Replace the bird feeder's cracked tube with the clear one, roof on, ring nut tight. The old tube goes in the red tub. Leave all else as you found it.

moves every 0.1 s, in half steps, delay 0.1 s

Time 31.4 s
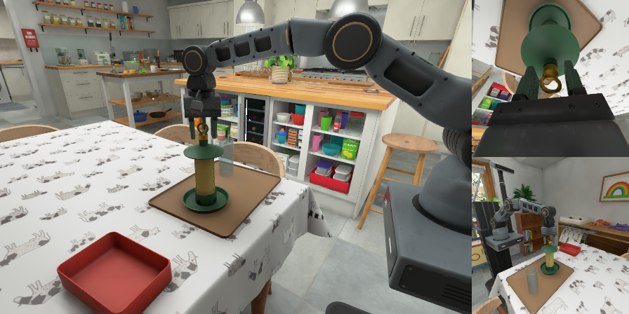C523 R477555415500600500400500500046e556494384

R500500502500610500500
R500498500500610500500
R500500500500608502500
R500500500500608502467
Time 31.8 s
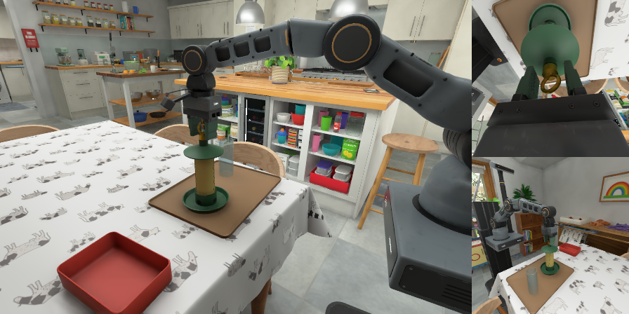C523 R477555415500600500432500573046e556494384

R500500500500608500500
R500500500498602500500
R500500500500564500500
R500500500500522500500
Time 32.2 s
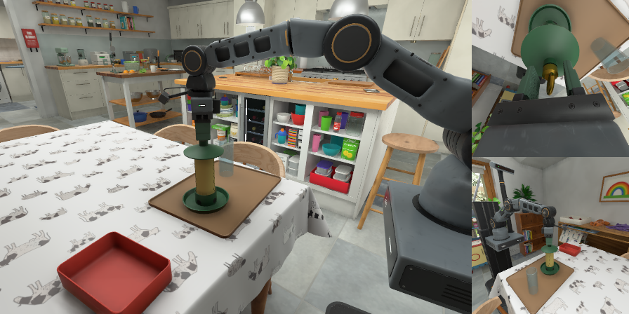C523 R477555415500600500501500600034e556494384

hold
R500500500500500500490
R500500500500500500490
R500500500500492500490
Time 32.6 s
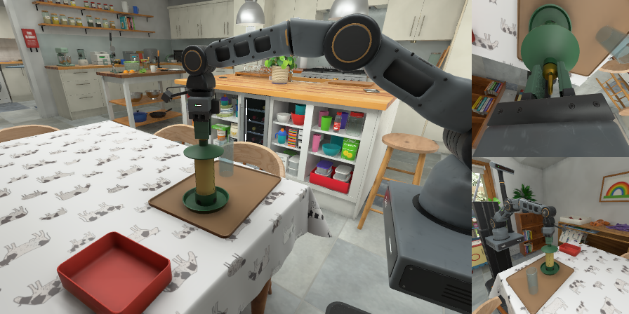C523 R477555415500600500505500600025e556494384

R500500500500454500500
R500500500500414500500
R500500500500394500500
R500500500500392500500
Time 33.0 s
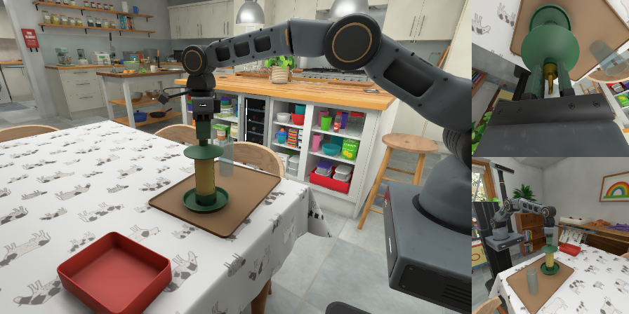C523 R477555415500600500462500593025e556494384

R500500500500392500500
R500500500502390500500
R500500500502390500500
R500500500502392500500
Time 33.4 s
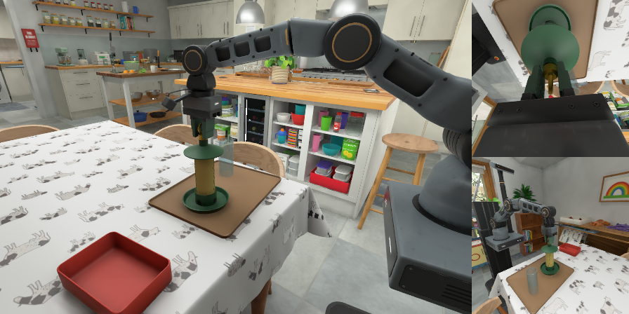C523 R477555415500600500406500535025e556494384

R500500500502392500500
R500500500502390500500
R500500500500390498500
R500500500500392498500
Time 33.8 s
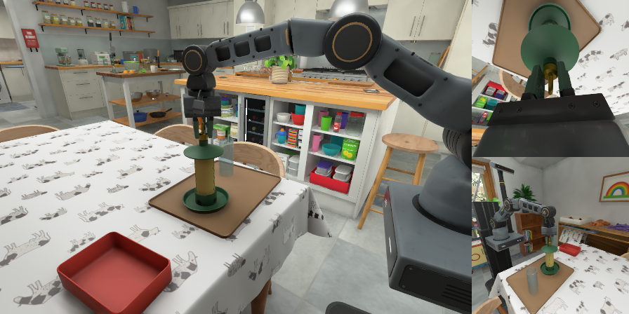C523 R477555415500600500410500456025e556494384

R502500500502392500500
R500500500502390500500
R500500500502390498500
R502500500502392498500
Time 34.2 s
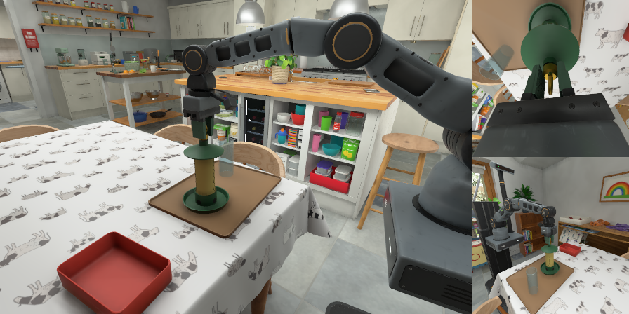C523 R477555415499600499471499404025e556494384

R502500500502392498500
R500500500502392500500
R500500500502390500500
R500500502502390500500
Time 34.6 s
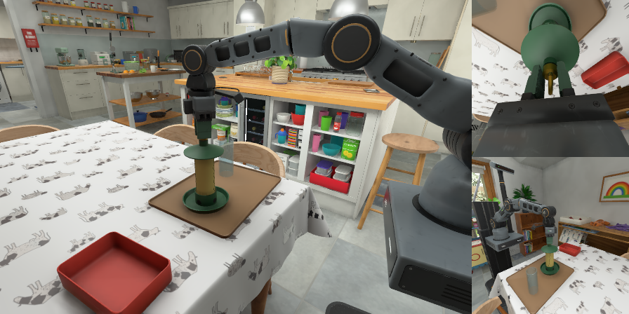C523 R477555415500600499550499413025e556494384

R500500502502392500500
R500500500502392500500
R500500500502390502500
R500500500502390502500
